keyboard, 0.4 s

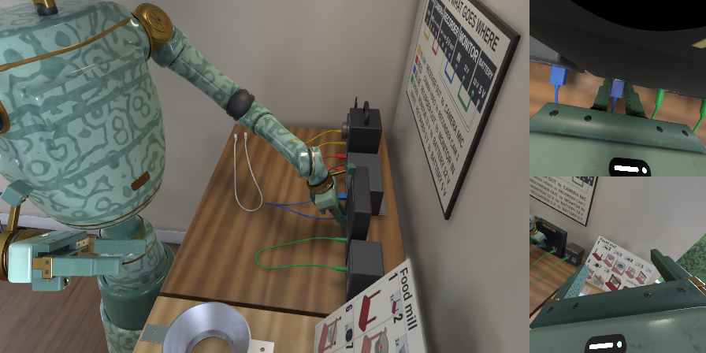R -199 385 324, 99 9 4, 9 -62 -78, 110. L 195 736 744, 48 87 -7, -15 1 -99, 25. Base. Camera 1632, -2 62 79, 100 3 0

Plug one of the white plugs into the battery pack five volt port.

L> a8 r16 w1 z10
